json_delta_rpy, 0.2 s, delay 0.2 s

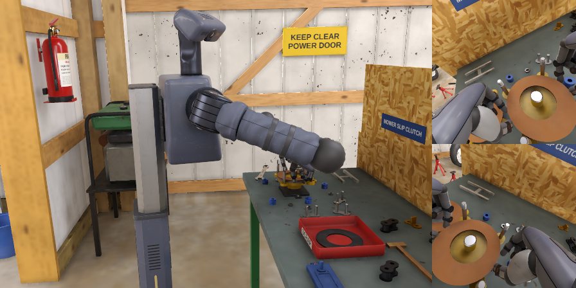R 442 -1 75, -5 28 -96, 99 -14 -9, 8, tips 18 31 125, 15 64 125, 6 44 75, -10 40 66, -21 39 59. L 464 145 75, -12 -24 -96, -98 16 9, 6, tips 15 -32 124, 15 -61 125, 6 -44 73, -10 -40 65, -21 -39 59. Base. Camera -135 -1241 553, 20 95 -24, 98 -21 -3

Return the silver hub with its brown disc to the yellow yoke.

{"right": {"position": {"x": -0.7, "y": -0.9, "z": 12.5}, "grip": 0.10, "thumb": {"thumb_x": -2.7, "thumb_y": -0.3, "thumb_z": 0.0}}, "left": {"position": {"x": -0.2, "y": 1.5, "z": 12.3}, "grip": 0.11}}
